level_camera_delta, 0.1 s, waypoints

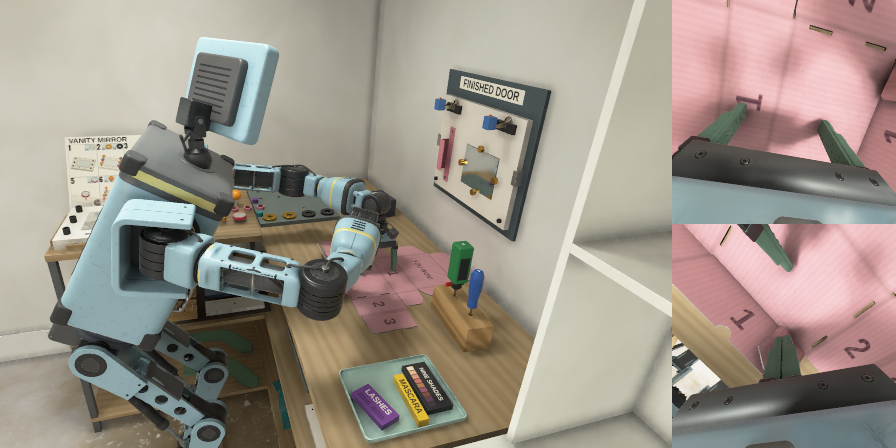R 63 681 1079, -12 97 21, 96 17 -24, 0. L 158 712 1189, 7 97 -22, -96 0 -29, 100. Base. Camera 1549, 2 43 90, 100 -4 0

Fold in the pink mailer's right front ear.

R522496488502523501505 L499514499501501499501 B500500500
